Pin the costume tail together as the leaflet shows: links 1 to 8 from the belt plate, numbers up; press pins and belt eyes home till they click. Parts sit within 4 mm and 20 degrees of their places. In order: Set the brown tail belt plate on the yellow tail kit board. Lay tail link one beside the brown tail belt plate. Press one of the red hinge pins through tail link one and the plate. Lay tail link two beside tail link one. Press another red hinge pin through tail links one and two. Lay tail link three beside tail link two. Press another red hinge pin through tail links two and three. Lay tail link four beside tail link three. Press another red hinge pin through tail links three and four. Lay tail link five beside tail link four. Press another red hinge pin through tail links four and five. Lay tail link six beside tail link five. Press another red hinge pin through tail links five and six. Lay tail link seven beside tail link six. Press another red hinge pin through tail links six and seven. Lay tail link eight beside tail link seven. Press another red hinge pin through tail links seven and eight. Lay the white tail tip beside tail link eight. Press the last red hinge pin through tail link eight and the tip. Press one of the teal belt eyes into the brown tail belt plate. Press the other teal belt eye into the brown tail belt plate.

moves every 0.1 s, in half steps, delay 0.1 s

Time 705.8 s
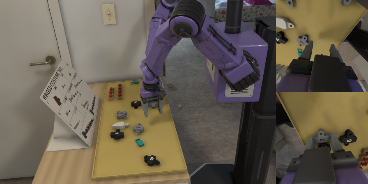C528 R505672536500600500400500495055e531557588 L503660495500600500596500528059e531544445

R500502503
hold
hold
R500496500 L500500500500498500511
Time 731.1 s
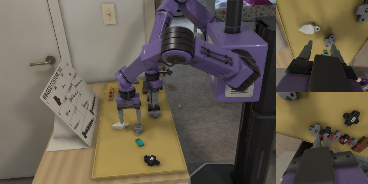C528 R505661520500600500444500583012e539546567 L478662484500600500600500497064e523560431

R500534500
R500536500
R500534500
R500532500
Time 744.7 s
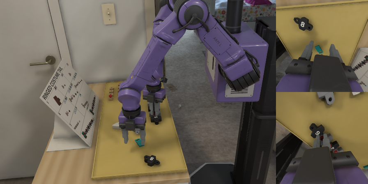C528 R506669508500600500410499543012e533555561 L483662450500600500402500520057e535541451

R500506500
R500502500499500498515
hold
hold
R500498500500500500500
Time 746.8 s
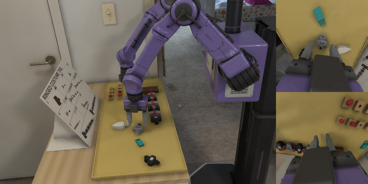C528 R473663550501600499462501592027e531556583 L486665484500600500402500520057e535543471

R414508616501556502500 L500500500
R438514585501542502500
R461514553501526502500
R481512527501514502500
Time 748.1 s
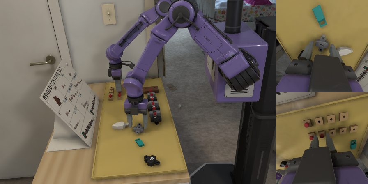C528 R459665570500600500495500600027e526564589 L486669485500600500402500520057e533545472

L500520500500500500475
hold
hold
hold
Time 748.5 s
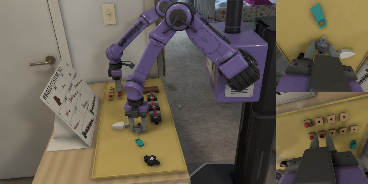C528 R459665570500600500495500600027e526564589 L486672485500600500402500520045e531547472

L500500500
L500484500
L500464500
L502442499500502500500
L503430500500506500500
L507442499500522500500
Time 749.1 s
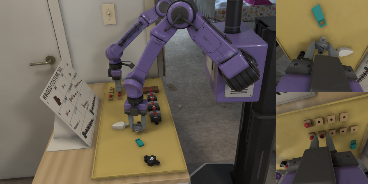C528 R459665570500600500495500600027e526564589 L485669485500600500402500520045e533545472

L513462500500542500500
L520484499499572498500
L524494498499598498500
L530498498499618498500
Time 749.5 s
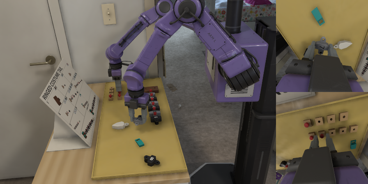C528 R459665570500600500495500600027e526564589 L487661485499600500405500533045e538540468

L534500497502628499500e495494434
L536500499502632499500e494496430
L536500499502634499500e492500428
L536500499500634500500e495504431
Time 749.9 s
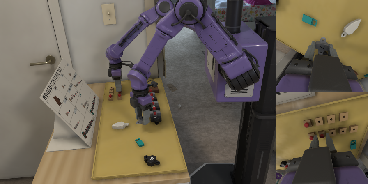C528 R459665570500600500495500600027e526564589 L492660484500600500450500586045e537539460

L536500499500634500500
L536500499500634500500
L536500499500634500500
L536500499500634500500
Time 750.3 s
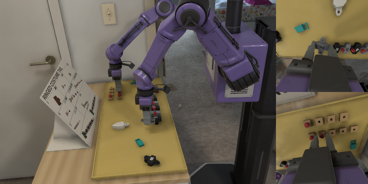C528 R459665570500600500495500600027e527564589 L498661484500600500520500598045e536540449

L534500497500634500500e491522430
L536500499500632500500e489526428
L534504497500626500500e488530432
L529518497500608500500e482532453
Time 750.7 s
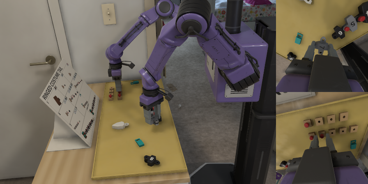C528 R459665570500600500495500600027e527564589 L503661484500600500580500559045e535543438

L523534499500586500500e474534475
L514544501500556500500e471530496
L508544501500530500500e472524507
L503532500
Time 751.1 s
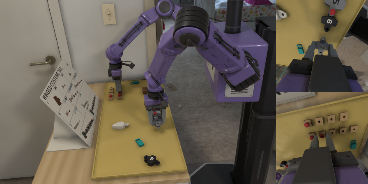C528 R459665570500600500495500600027e526564589 L507664484500600500599500511045e532548432

L502516499
hold
hold
hold
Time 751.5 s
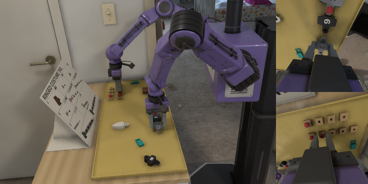C528 R459665570500600500495500600027e526564589 L507668484500600500600500506045e529550434

R500504500 L500510503
R502508499 L501520504
R502512499 L501524507
R502514499 L501520510
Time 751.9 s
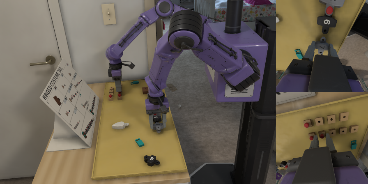C528 R459666569500600500495500600027e526564589 L507670484500600500600500506045e529550434

R502514499 L498512517
R500512500 L498504523
R500510500 L499502530
L500500531
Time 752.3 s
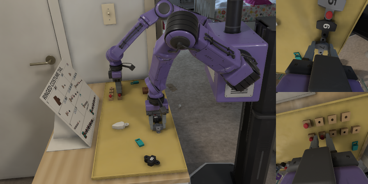C528 R459668569500600500495500600027e526565588 L507672486500600500600500506045e527551438

R500506500 L499500527
L498500520
hold
R500500500500500500473 L501500504500500500510
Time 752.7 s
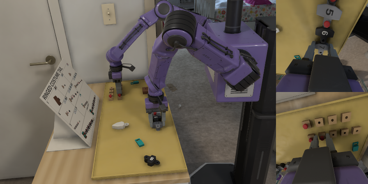C528 R459669569500600500495500600027e525566588 L507672491500600500600500506045e525551441

hold
hold
L500500500
R500498500 L500498500
R500484500 L500486500
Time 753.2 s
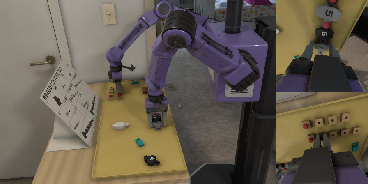C528 R459669569500600500495500600012e525566588 L507672491500600500600500506055e525551442

R502466499 L500470500
R502444499 L500452497500498500500
R502432499 L499444493500496500500e530480462
R505440496500498500500 L497454474500486500500
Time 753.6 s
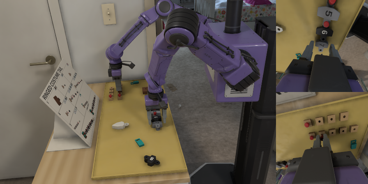C528 R459664569500600500495500600012e527564589 L507668491500600500600500507055e527550440

R508458488500496500500 L490472448500474500497
R521478466500490500500 L484488409500454500500
R537492441499484498500 L479496375500438500500
R557496409500474500500 L475498349500424500500e559492417
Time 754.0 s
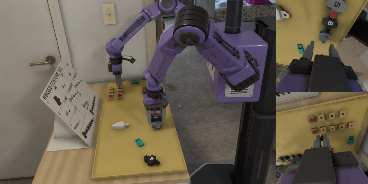C528 R461657567500600500492500600012e529559589 L505663482500600500598500522052e533547433

R576498382500468500500e518466462 L477500335500418500500e564496415
R587498367500462500500 L474500329499416498500e564500421
R594500359499460498500 L474502332499416498500e561502433
R595500358499460498500 L476504346497422500500e550504448
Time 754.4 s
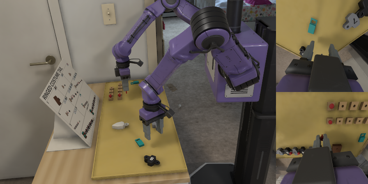C528 R472657549499600500475500597012e532554583 L502663457500600501580500561052e542546419

R594500357499460498500 L479510366497432500500
R595500355499460498500 L485514401497450500500
R595500355499460498500 L490516435497468500500
R595500355500460500500 L495512465
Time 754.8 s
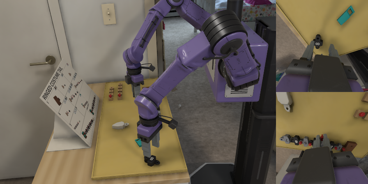C528 R487657527500600500455500589012e535550573 L498664437500600501554499584052e549547412

R592502361500460500500
R585508371500464500500 L498500494498498501500
R574514389499468498500e501520445
R553518420499478498500e490524466 L500500500
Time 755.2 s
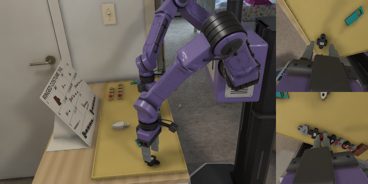C528 R499657508500600501439499579012e538549560 L498665434500600500550500587052e549548411

R533520449499486498500e484526484
R516514476e488516495
hold
R503504497498498501500
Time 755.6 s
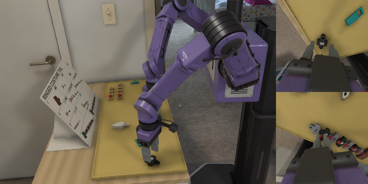C528 R506660497501600500431500572012e537553555 L498665434500600500550500587052e549547411

hold
hold
hold
R499506498 L500508500
R499514496e490514501 L500518500
